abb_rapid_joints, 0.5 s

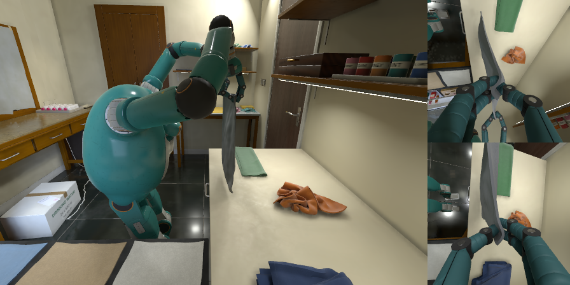R joints 95 71 -34 109 -73 105 -115, 408 -186 1245, 30 24 -92, 95 0 31, 0, tips 0 -7 145, 12 4 147, -12 6 148. L joints 152 70 -115 111 -39 48 50, 410 43 1242, 26 -53 -81, 95 1 31, 0, tips 0 4 145, 12 -5 147, -12 -1 145. Torso joints 483. Base. Camera 215 -911 1347, 15 92 -36, 99 -15 1
T_ROB_R: MoveAbsJ [95.4,70.9,-34.4,109.2,-72.7,104.8,-114.6], vmax, fine, tool0;
T_ROB_R: g_MoveTo 0.0;
T_ROB_R: Set_thumb [0.0,-7.3,144.8];
T_ROB_R: Set_index [11.5,4.2,147.0];
T_ROB_R: Set_middle [-11.5,6.2,147.7];
T_ROB_L: MoveAbsJ [152.0,69.7,-114.7,111.3,-39.1,47.7,49.6], vmax, fine, tool0;
T_ROB_L: g_MoveTo 0.0;
T_ROB_L: Set_thumb [0.0,3.6,145.2];
T_ROB_L: Set_index [11.5,-5.2,147.0];
T_ROB_L: Set_middle [-11.5,-1.3,145.2];
Set_torso [482.5];
Set_base [0.0,0.0,0.0];

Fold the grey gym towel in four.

T_ROB_R: MoveAbsJ [95.3,71.0,-34.3,109.2,-72.8,104.8,-114.6], vmax, fine, tool0;
T_ROB_R: Set_thumb [0.0,20.9,126.7];
T_ROB_R: Set_index [11.5,-19.8,133.2];
T_ROB_R: Set_middle [-11.5,-19.7,133.1];
T_ROB_L: MoveAbsJ [152.0,69.7,-114.7,111.2,-39.2,47.9,49.6], vmax, fine, tool0;
T_ROB_L: Set_thumb [0.0,-23.9,126.6];
T_ROB_L: Set_index [11.5,19.9,132.7];
T_ROB_L: Set_middle [-11.5,17.3,133.6];
